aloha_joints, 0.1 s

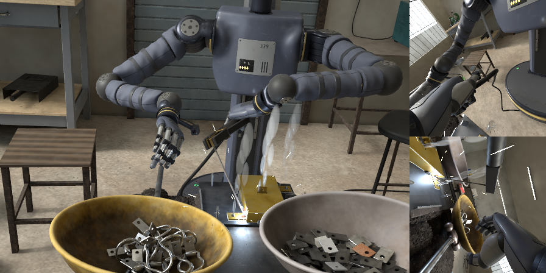R joints 37 50 -52 119 -6 -51 29, 610 -205 724, 72 -27 -64, 65 59 48, 55, tips 15 12 124, 21 82 125, 4 82 125, -12 82 121, -28 85 109. L joints 90 27 -92 93 128 -68 -57, 426 -6 745, -15 -1 -99, 46 89 -8, 0, tips 62 -97 79, 22 -42 61, 5 -44 80, -11 -34 70, -29 -46 76. Torso joints 443. Base. Camera 1660 26 1296, -90 -10 -42, -14 99 6
[1.567, 0.473, -1.613, 1.629, 2.241, -1.191, -1.003, 0.00, 0.062, -0.097, 0.079, 0.022, -0.042, 0.061, 0.005, -0.044, 0.080, -0.011, -0.034, 0.070, -0.029, -0.046, 0.076, 0.648, 0.874, -0.902, 2.069, -0.098, -0.891, 0.507, 0.57, 0.015, 0.012, 0.124, 0.021, 0.082, 0.125, 0.004, 0.082, 0.125, -0.012, 0.082, 0.121, -0.028, 0.085, 0.109, 0.443, 0.000, 0.000, 0.000]

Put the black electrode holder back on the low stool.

[1.567, 0.480, -1.611, 1.638, 2.238, -1.185, -1.005, 0.00, 0.065, -0.095, 0.080, 0.022, -0.043, 0.060, 0.005, -0.044, 0.076, -0.011, -0.034, 0.066, -0.029, -0.046, 0.075, 0.647, 0.874, -0.902, 2.070, -0.099, -0.891, 0.507, 0.58, 0.015, 0.011, 0.124, 0.021, 0.082, 0.125, 0.004, 0.081, 0.125, -0.012, 0.082, 0.122, -0.028, 0.085, 0.109, 0.443, 0.000, 0.000, 0.000]
